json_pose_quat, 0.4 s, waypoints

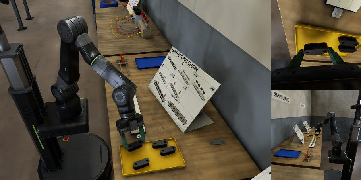R 400 -463 71, 14 -45 -88, 95 30 0, 73. Base. Camera 301 -1015 793, 14 78 -61, 98 -17 0
{"arm": {"position": [0.400, -0.463, 0.071], "rotation": [0.196, 0.572, 0.783, -0.145], "gripper": 0.073}, "base": [0.000, 0.000, 0.000]}

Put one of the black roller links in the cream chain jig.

{"arm": {"position": [0.408, -0.322, 0.098], "rotation": [0.218, 0.430, 0.869, -0.110], "gripper": 0.063}}
